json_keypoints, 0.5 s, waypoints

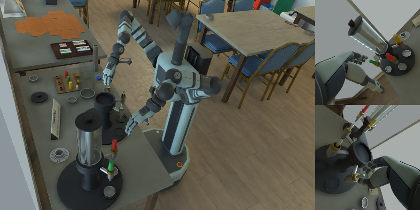R 433 -101 990, 6 -1 -100, 76 64 4, 23, tips 12 22 105, 20 57 106, 5 58 105, -8 34 55. L 501 400 1140, 0 -1 -100, -100 -6 0, 81, tips 13 10 103, 18 -89 104, 3 -89 105, -11 -90 102. Base. Camera 890 1030 1939, -45 -60 -66, -87 47 16
{"right": {"points": [425.8, -100.3, 1109.5, 417.0, -115.1, 988.8, 449.8, -87.4, 990.7], "thumb": [12.4, 21.8, 104.6], "index": [19.6, 57.0, 105.7], "middle": [5.0, 57.6, 105.5], "ring": [-8.1, 33.7, 55.2]}, "left": {"points": [501.7, 400.3, 1260.3, 451.2, 396.8, 1140.4, 551.7, 402.4, 1140.1], "thumb": [12.6, 10.3, 103.3], "index": [17.8, -89.0, 104.3], "middle": [3.4, -89.5, 105.3], "ring": [-10.6, -90.1, 102.1]}, "base": [0.0, 0.0, 0.000]}

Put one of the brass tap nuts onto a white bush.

{"right": {"points": [436.0, -161.8, 1136.4, 416.9, -182.6, 1015.3, 467.9, -142.9, 1017.7], "thumb": [12.4, 10.7, 104.7], "index": [19.6, 68.3, 105.8], "middle": [5.0, 67.7, 105.5], "ring": [-8.1, 33.7, 55.3]}, "left": {"points": [501.6, 400.7, 1260.2, 451.1, 397.1, 1140.3, 551.6, 402.7, 1140.1]}}
